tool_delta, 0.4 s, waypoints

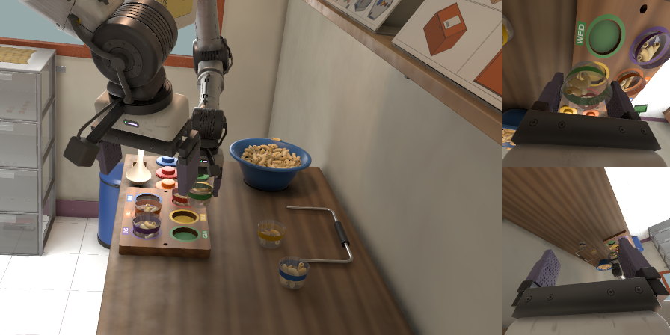R -87 303 677, 9 95 30, -95 0 31, 94. L -45 645 1357, 0 100 0, -99 0 -12, 67. Base. Camera 775, 5 39 92, 99 -13 0

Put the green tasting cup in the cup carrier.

R500500500 L550527534500500500499 B500500500
